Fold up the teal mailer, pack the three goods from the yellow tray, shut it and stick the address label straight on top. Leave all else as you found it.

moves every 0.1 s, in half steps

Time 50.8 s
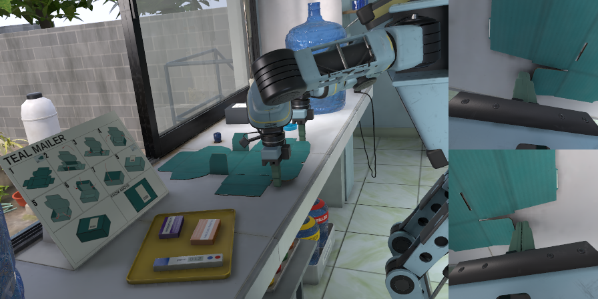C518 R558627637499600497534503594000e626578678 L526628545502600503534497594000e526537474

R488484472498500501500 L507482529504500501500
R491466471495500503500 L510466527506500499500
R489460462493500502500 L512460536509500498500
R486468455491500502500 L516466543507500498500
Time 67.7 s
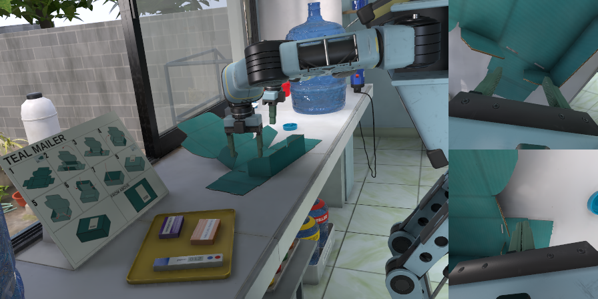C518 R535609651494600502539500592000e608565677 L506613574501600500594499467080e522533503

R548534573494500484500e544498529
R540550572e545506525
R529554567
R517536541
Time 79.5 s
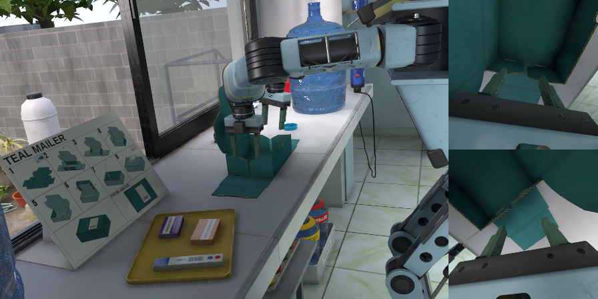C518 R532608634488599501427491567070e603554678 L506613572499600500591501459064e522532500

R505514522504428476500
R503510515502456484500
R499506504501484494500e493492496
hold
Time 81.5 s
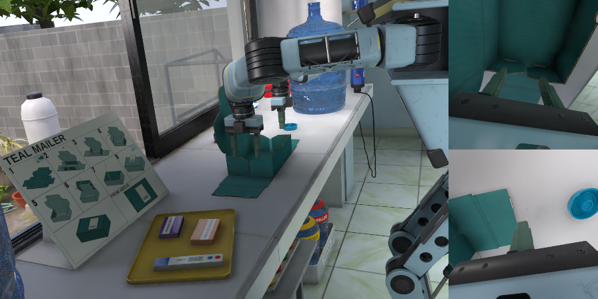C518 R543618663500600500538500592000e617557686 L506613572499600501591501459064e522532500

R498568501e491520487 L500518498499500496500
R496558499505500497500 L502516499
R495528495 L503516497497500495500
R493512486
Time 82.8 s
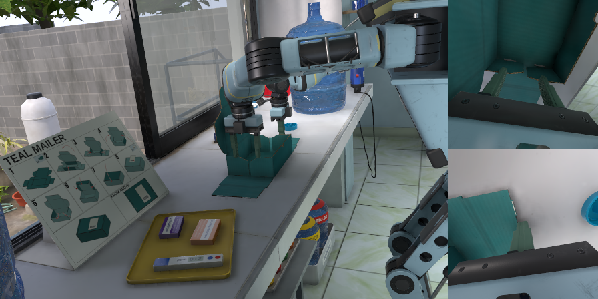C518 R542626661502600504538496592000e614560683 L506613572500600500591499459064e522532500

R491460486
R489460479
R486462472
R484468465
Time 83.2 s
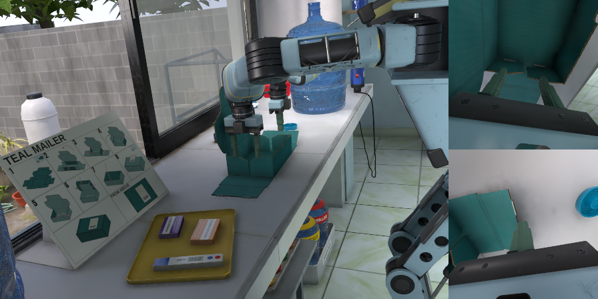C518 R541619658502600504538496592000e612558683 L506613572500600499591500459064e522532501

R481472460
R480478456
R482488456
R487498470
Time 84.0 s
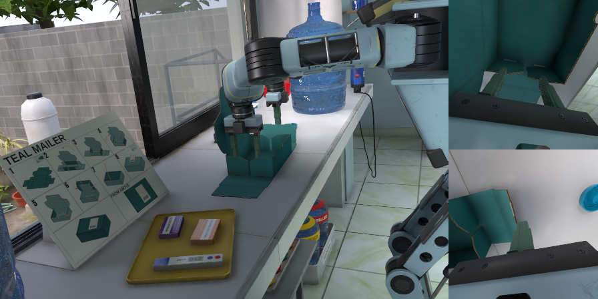C518 R539611653501600502537498593000e611555683 L506612572500600500591499459064e522532500

R523548559496500501500
R513580538493500502500
R503588511486500505500
R494558484484500506500
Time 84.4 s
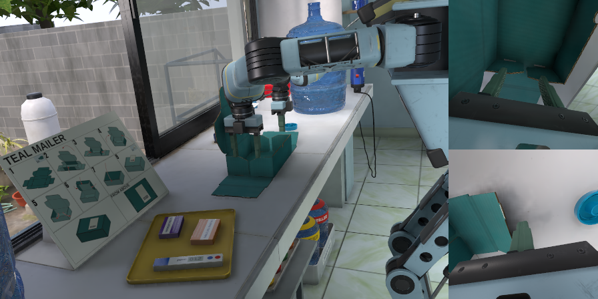C518 R543625662498600495537506593000e618560685 L506612572500600500591499459064e522532500

R484518465484500508500
R480498456482500508500
R482492456480500507500e497504497
R481488452482500506500
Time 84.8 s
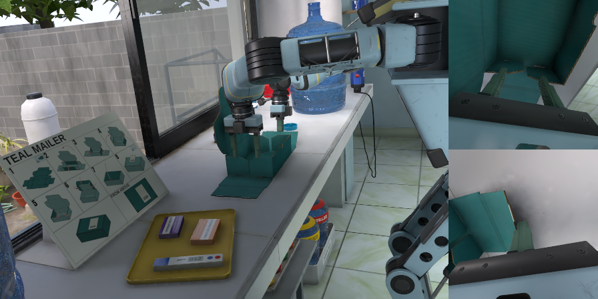C518 R540626656493598483537518591000e619563684 L506612572500600500591500459064e522532501

R481484450489500503500
R481478452
R484474457
R485470461
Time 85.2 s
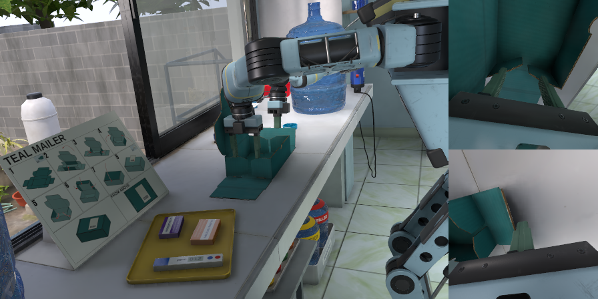C518 R536620647490597476537525590000e615562683 L506613572500600499591499459064e522532501

R488464466502500499500
R485458468508500502500
R483456461513498507500
R481460452514500510500
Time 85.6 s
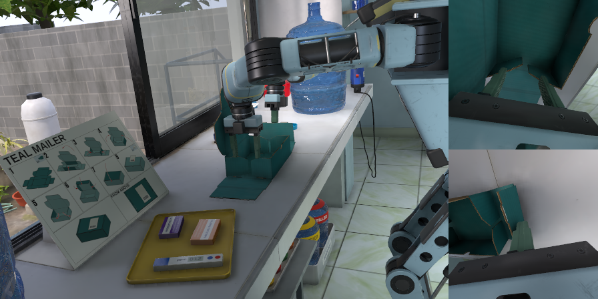C518 R533611639489598482536521591000e610559681 L506613572500600499591499459064e522532501

R478464445516500510500
R475472441517500508500e453484472
R474480438517502506500e449484465
R474488438517502506500e448492459
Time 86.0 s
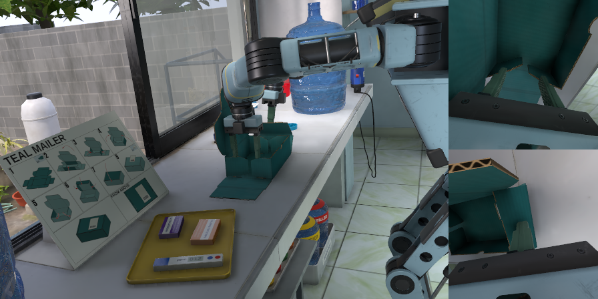C518 R529605627482598495536511593000e601556675 L506613572501600499591499459064e522532501

R477494443517502508500e454496460
R486498466
R495500488
R500502500500500500500
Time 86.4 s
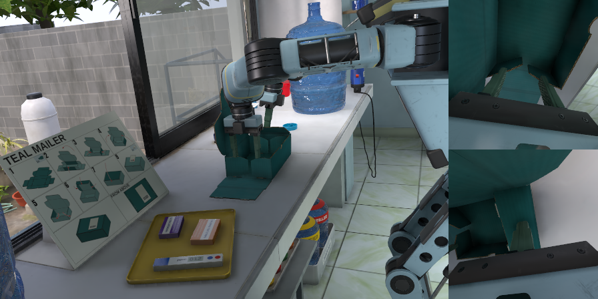C518 R525604620479598503537505593000e595556670 L506613572501600500591499459064e522532501

hold
hold
R499506498502500500519 L501514494
R499508498506500501538 L500514492500498498503
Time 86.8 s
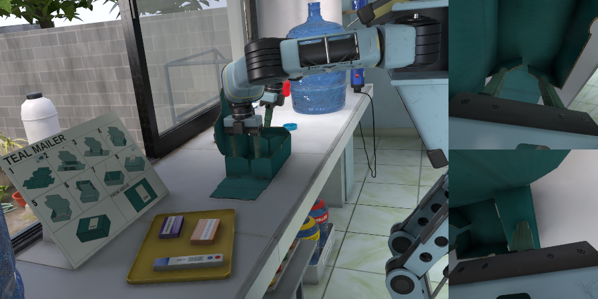C518 R525604620478597503537505593000e595556670 L506613572501600500591499459064e522532500

R499508496507502504500 L498512489500496498500
R498506493505502503540 L497512487499496498500
R498506493505500503527 L497512485
R497510495507500506500 L497512485499496498500
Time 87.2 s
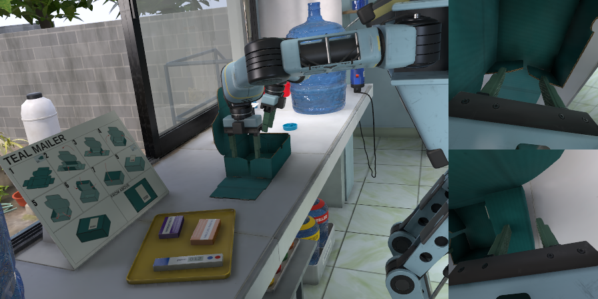C518 R525605619475597508537501593056e594556669 L505612570501600500592499461067e522532499

R495522497509502513500
R492536498509500521500
R491544502510500525500
R491546504510500527500
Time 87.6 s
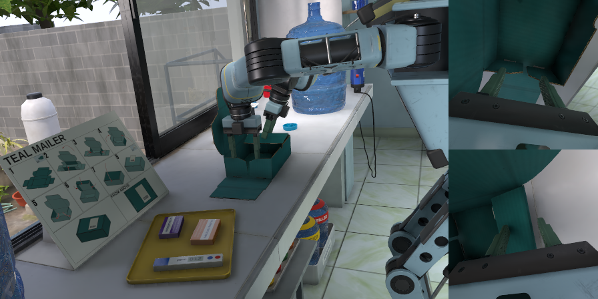C518 R524611618462591516538500593056e596560668 L505612569501600500592499462067e522532498

R491546502510500527500
R493542502511500523489e513524497
R498530508514500512500e501510494
R503520513516500500485
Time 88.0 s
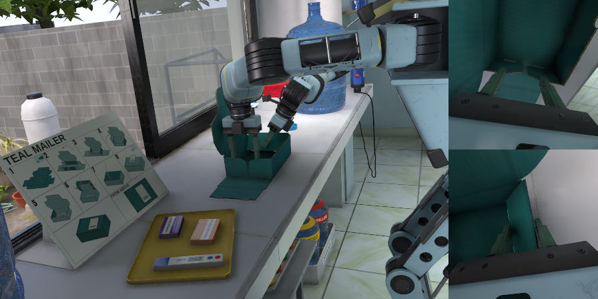C518 R523619619448582523538498593045e598565668 L505612569501600500592499462067e522532498

R503514515518500494500
R503510515518500492489
R504512515518500492500
R505516514516500494494
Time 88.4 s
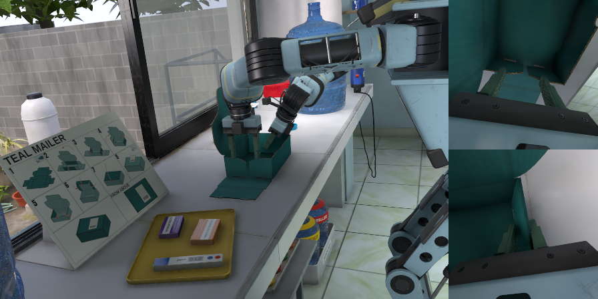C518 R524621621451581533537485592026e596565665 L505612569501600500592499462067e522532498

R503520511507500496500
R502524507496502499500
R501526504489502502500
R501524504489502503500
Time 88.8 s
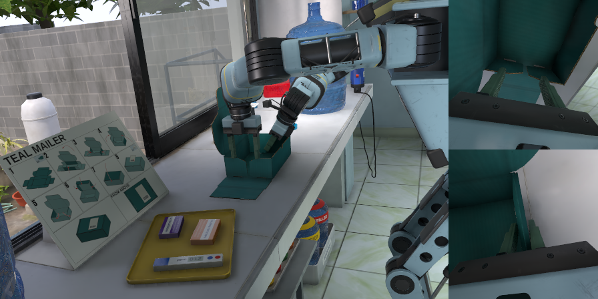C518 R524623622451581531537487592022e597566666 L505612569501600500592499462067e522532498

R501518504
R501516506500500500490
R501516506500500500490
R501516506502500500490
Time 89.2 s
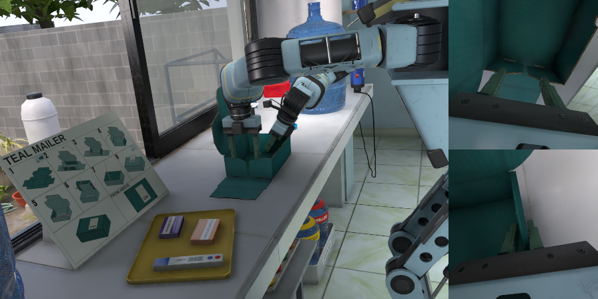C518 R524624622451582529538490592017e598567667 L505612569501600500592499462067e522532498

R499516504502498500492
R499516504504498501492
hold
hold
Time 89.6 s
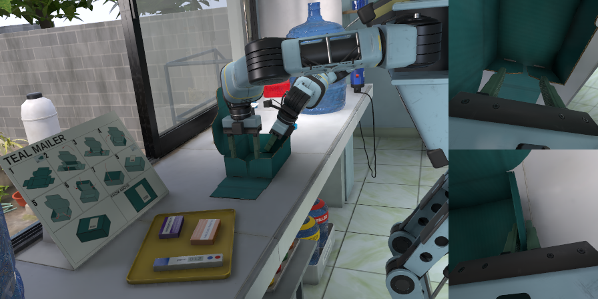C518 R524624622450582528537492592012e599567667 L505612569501600500592499462067e522532498

hold
hold
R500514502506500499490
hold
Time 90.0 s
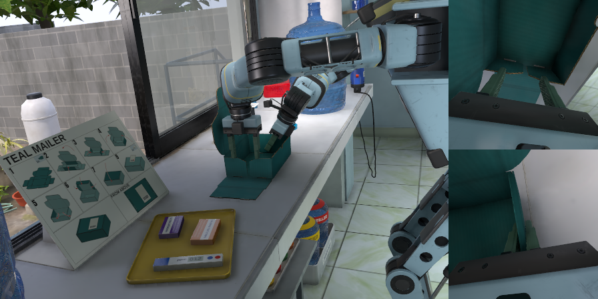C518 R524624622450582526537494593010e599567668 L505612569501600500593499462067e522532498

R500514502509502498497
R500518502
R500520502
R500524502
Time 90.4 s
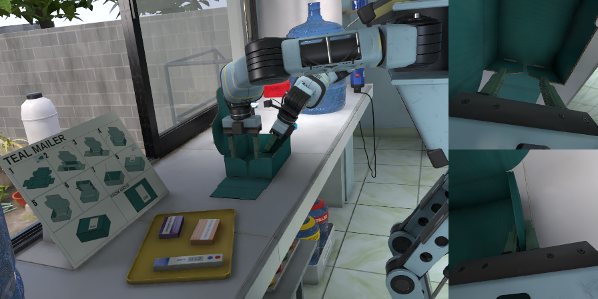C518 R524624622449582526537494593010e600567668 L505612569501600500593499462067e522532498

R500526502
R500526502511502498509
R500528502511502498510
hold
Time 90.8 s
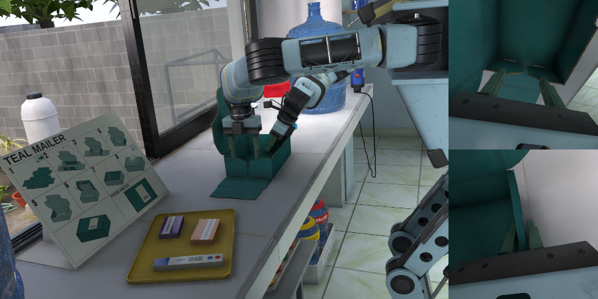C518 R524625622451582527537491593020e599567667 L505612569501600500593499462067e522532498

R498524500
R498526500
Re496506493
R496526499
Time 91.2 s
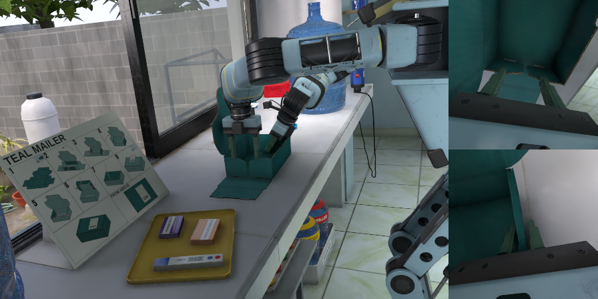C518 R524625622451583528537490592020e598567667 L505612569501600500593499462067e522532498

R496526499503502503503
hold
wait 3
R496520501
R496516501505500505497
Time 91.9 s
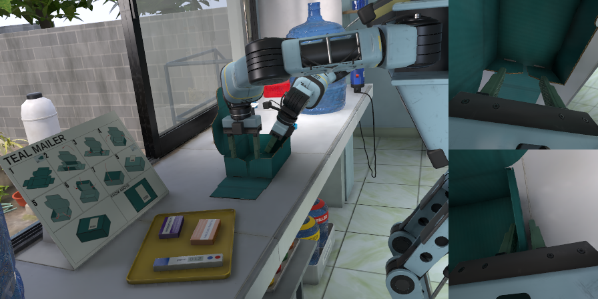C518 R525625622452583527537491593023e598566667 L505612569501600500593499462067e522532498

R496512501
R496510501505500503487
R496510501
hold
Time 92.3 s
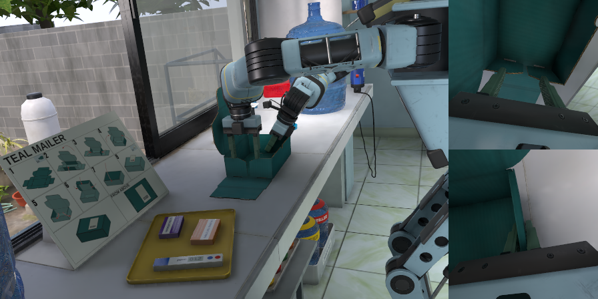C518 R524624622451583527536491593012e598566668 L505612569501600500593499462067e522532498

hold
R498510501
hold
hold
R498514501508500502509
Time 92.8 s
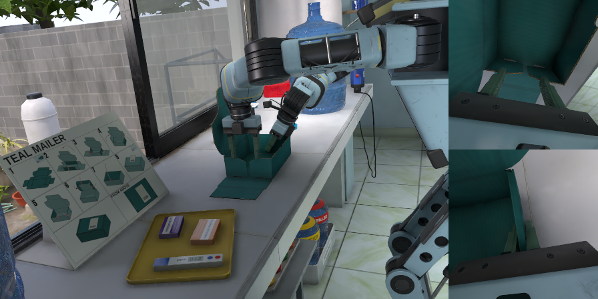C518 R524624622451583526537493593011e599566668 L505612569501600500593499462067e522532498

R498518501
R498522501
R498526501505500503509
R498526501
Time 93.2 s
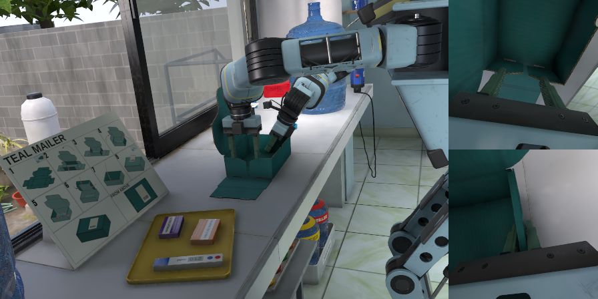C518 R524625622451583527537491593013e599567667 L505612569501600500593499462067e522532498

R498526501506500501510
hold
R498528501
hold
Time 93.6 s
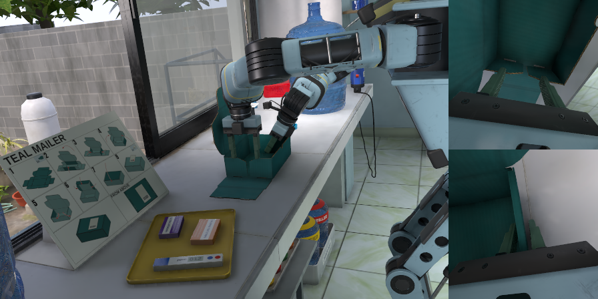C518 R524625622451583528536490593023e598567667 L505612569501600500593499462067e522532498

R498530501
hold
hold
hold
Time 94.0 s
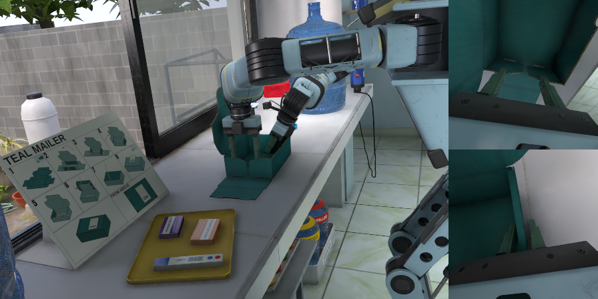C518 R524625622452583527536490593023e598567667 L505612569501600500593499462067e522532498

R494524501498502508500 L502488499
R492518500493502511500 L501464496499496498492
R491512502491502510500 L493456486500478500500
R491508502491502510500 L486470472500458500487e503474470
